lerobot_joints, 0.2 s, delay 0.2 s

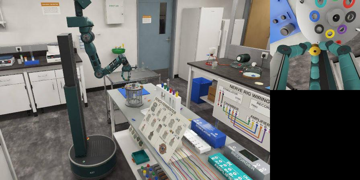R joints 10 7 123 37 -105 135, 419 2 247, 1 0 -100, -60 -80 0, 19, tips 0 -18 152, 16 9 152, -16 9 152. Torso joints 836. Base. Camera 252 -1790 875, 12 92 -38, 99 -14 -2
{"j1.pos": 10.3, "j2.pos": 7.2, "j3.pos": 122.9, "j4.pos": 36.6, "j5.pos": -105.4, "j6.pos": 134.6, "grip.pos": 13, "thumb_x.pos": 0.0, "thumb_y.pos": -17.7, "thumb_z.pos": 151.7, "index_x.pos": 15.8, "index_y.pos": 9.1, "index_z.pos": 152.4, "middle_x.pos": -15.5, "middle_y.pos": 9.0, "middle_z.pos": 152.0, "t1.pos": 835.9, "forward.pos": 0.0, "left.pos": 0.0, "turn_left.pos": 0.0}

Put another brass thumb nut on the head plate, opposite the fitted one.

{"j1.pos": 12.6, "j2.pos": 4.8, "j3.pos": 122.8, "j4.pos": 36.9, "j5.pos": -104.8, "j6.pos": 131.9, "grip.pos": 3, "thumb_x.pos": 0.0, "thumb_y.pos": -5.8, "thumb_z.pos": 145.8, "index_x.pos": -1.2, "index_y.pos": 2.1, "index_z.pos": 144.1, "middle_x.pos": 1.5, "middle_y.pos": -0.5, "middle_z.pos": 142.4, "t1.pos": 835.9, "forward.pos": 0.1, "left.pos": 0.0, "turn_left.pos": 0.0}
